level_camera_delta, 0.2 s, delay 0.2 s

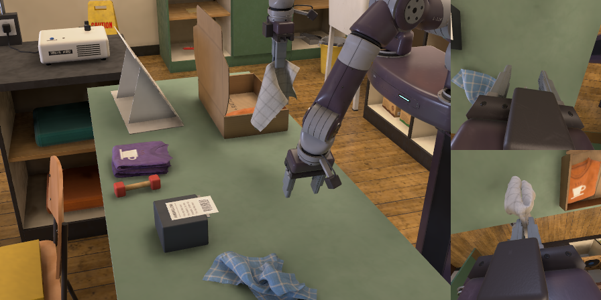R 145 497 1476, 0 100 1, -25 -1 97, 12. L 170 674 1087, -9 93 36, 97 0 24, 59. Base. Camera 815, 0 47 89, 100 1 0

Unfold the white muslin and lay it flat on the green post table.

R500500501500500500497 L500500501500500500500 B501532500
